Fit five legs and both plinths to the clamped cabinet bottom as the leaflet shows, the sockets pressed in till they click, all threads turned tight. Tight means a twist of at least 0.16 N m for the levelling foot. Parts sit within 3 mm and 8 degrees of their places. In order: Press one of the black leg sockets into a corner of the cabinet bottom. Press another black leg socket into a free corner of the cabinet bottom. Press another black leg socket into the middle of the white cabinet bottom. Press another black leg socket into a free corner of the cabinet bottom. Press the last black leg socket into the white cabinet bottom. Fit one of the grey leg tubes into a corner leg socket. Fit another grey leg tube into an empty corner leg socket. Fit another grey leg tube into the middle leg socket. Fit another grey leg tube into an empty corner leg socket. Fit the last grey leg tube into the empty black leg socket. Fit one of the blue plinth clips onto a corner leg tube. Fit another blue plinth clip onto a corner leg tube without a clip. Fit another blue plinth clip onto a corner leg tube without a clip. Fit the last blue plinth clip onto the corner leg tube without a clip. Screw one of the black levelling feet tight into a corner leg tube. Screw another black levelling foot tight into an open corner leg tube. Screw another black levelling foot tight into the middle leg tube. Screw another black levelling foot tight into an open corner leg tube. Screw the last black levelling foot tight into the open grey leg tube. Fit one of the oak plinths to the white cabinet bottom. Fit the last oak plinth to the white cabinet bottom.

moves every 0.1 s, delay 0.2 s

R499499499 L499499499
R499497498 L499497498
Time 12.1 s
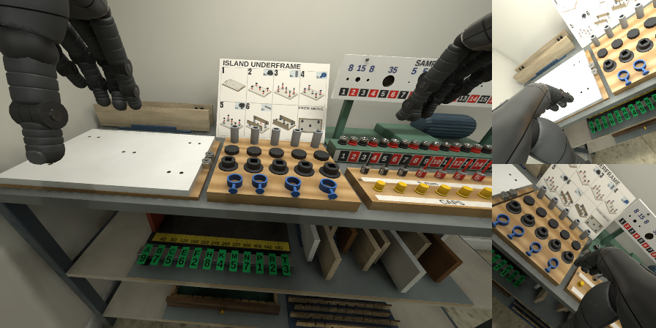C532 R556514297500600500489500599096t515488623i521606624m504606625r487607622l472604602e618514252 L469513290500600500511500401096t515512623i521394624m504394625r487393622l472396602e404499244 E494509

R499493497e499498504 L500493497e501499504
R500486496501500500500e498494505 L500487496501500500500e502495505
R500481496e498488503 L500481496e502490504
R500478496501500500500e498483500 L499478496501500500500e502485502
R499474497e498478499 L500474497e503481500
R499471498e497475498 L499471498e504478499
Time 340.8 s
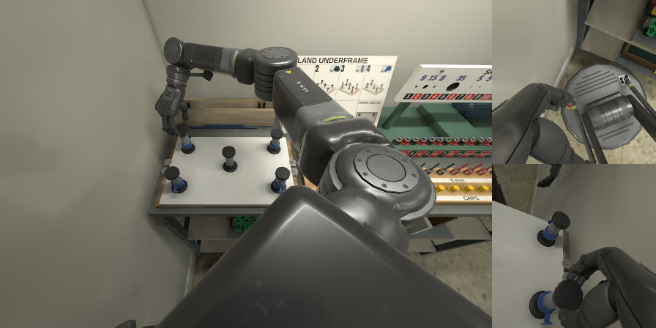C555 R444613369499600501458500409038t515519624i524572625m506572625r490543556l478542551e517556355 L457656224569571484556434450096t515512623i521394624m504394625r487393622l472396602e480618155 E454554

R499503500500521500500
R500500500500539500500e543495507
R500500500500552500500
R500500500500554500500
R499500500500549501500e537481501
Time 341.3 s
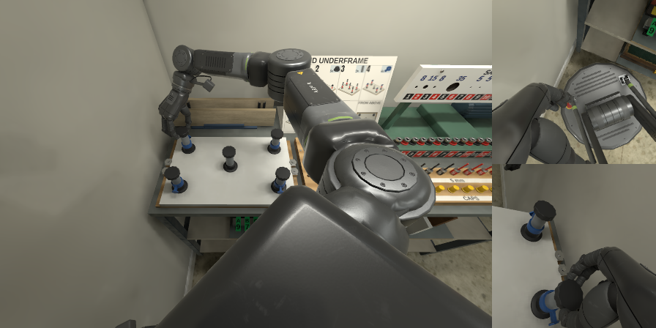C555 R444616369499600501428500430038t514519624i524572625m506572625r490543556l478542551e525558357 L457656224569571484556434450096t515512623i521394624m504394625r487393622l472396602e481618155 E454554

R499500500500544501500t503518496
R499500500500540501500
R499500499500537500500
R499500499499535499500
R499501499499536499500e500500500
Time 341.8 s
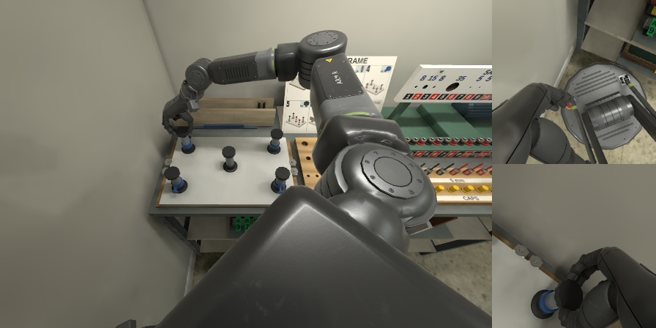C555 R444616370499600502400499499038t514519624i524572625m506572625r490543556l478542551e542550358 L457656224569571484556434450096t515512623i521394624m504394625r487393622l472396602e480618155 E454554

R499501500500540500500e499517500
R499501500500543500500e495530500
R499501501500548500500e485529500
R499501501500556499500
R499501500500563499500
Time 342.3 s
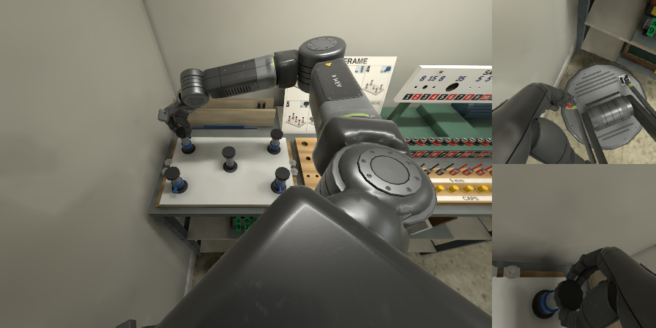C555 R444616369500600501419500559038t514519624i524572625m506572625r490543556l478542551e542552358 L457656224568571484556434450096t515512623i521394624m504394625r487393622l472396602e480618155 E454554

R499501500500565499500e446508496
R499500500500554499500t504518496
R499500499500532499500e468500495
R500500499500512499500
hold
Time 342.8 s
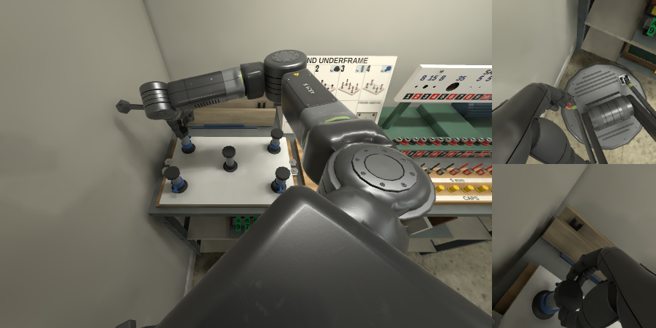C555 R444616370500600500500500600038t515519624i524572625m506572625r490543556l478542551e524558356 L457656224569571484556434450096t515512623i521394624m504394625r487393622l472396602e481618155 E454554

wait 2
Rt501515498i498492499m500492498
Rt500506499i499497499m500497499
R499500500500499500500t500499500i501500500m500501500
R499500500500496500500i501501500
R500500500500489500500t500499500i500502500m500502500
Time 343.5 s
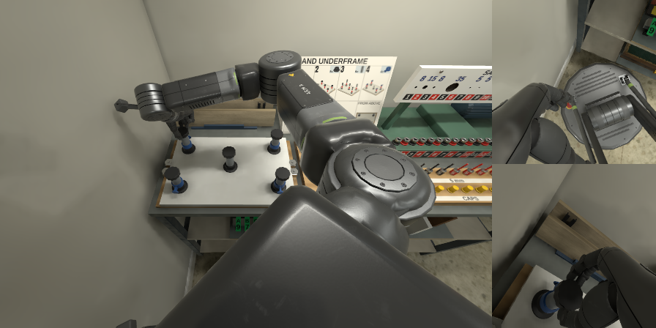C555 R444616369501600501505499600038t516519624i524573625m506572625r490543556l478542551e520558356 L457657224569571484556434450096t515512623i521394624m504394625r487393622l472396602e481618155 E454554

R500500501499480500500t500498500i500502500m500502500
R499500501499464501500t500496500i500505500m500505500
R499499501499449501500t500494500i499506500m500507500r500498503l500499501e544494504
R500499500500441501500t500496500r500498506l500498505
R500498500500441501500i499503500r500499505l500499504e541490500
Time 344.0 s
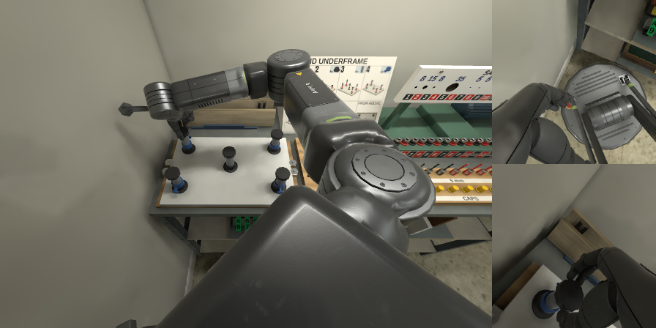C555 R444617370501600500478500598045t516516624i525576625m506576625r490543556l478542551e527558357 L457657224569571484556434450096t515512623i521394624m504394625r487393622l472396602e481618155 E454554

R499499499500447501500r500500503l501499506
R498498500500454501500r500500502e515489500
R498500500499459501500r500500502l501499504
R499498501499461501500t499500500r500500502l500500502
R499498501500461500500r500500502
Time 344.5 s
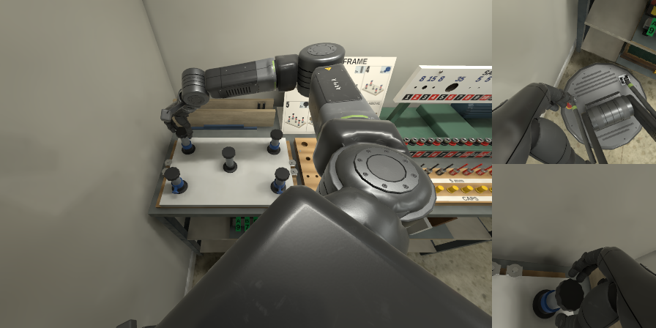C555 R444617369501600500410501543054t516512624i524581625m506582625r490541562l478540557e543554357 L457657224568571484556434450096t515512623i521394624m504394625r487393622l472396602e480618155 E454554

R499499500501461500500r500500502e489515500
R498499499500458500500e483526498
R499500499499453501500e474530497
R499501499499448500500r500499501
R499501499500444500500
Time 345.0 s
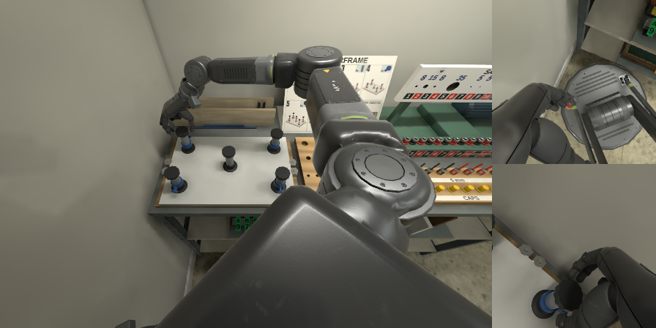C555 R444616370501600500402501479054t515512624i524581625m506582625r490541565l478539559e540558357 L457656224568571484556434450096t515512623i521394624m504394625r487393622l472396602e480618155 E454554

R498498498501447500500
R499498498501465501500
R499498500501485500500
hold
hold
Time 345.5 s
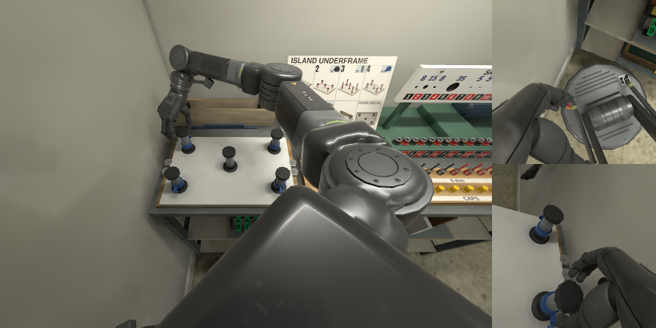C555 R444616369499600499448499415054t515512624i524581625m506582625r490540566l478539559e520564355 L457656224569571484556434450096t515512623i521394624m504394625r487393622l472396602e481618155 E454554

Rt500501500i500499500m500499500
Rt500505500i500495500m500495500
R499500500500501500500
Rt500505500i500495500m500495500
R499500500500502500500t500504500i500495500m500495500
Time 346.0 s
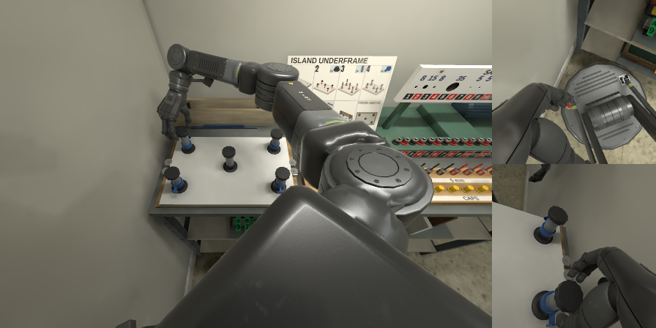C555 R444616369500600500450500413052t515513624i524580625m506580626r490540566l478539559e519564355 L457656224569571484556434450096t515512623i521394624m504394625r487393622l472396602e481618155 E454554

R499499500500505500500t500504500i500495500m500495500
R499499500500514500500t500504500i500495500m500495500
R500499500500526500500t500499500i500501500m500498500e530499505
R500500500500540500500t501507499i500498499m500497499r500500499
R500500500500551500500t502514498i499494499m500494498r500500497l501500498
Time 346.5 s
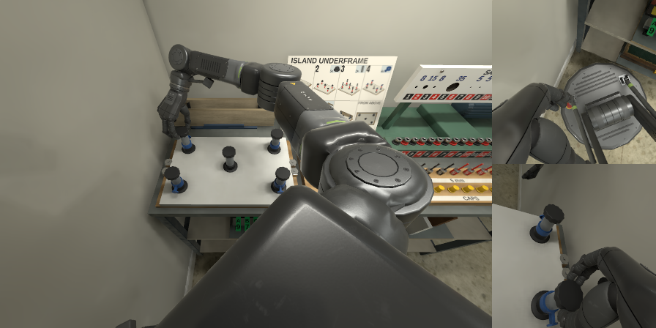C555 R444616369500600500443500418040t515518624i524573625m506573626r490540566l478539559e521564355 L457656224569571484556434450096t515512623i521394624m504394625r487393622l472396602e481618155 E454554

R500500500500552500500t502520496i499491498m500492497
R499499499500548500500t503518496i499491498r500500497l501501497e533488501
R498499499500544501500t503518496i499489498m500491497r500500497
R498499499500543501500l501500498
R499500499500542500500t503517497m499492498r500500497l500500498
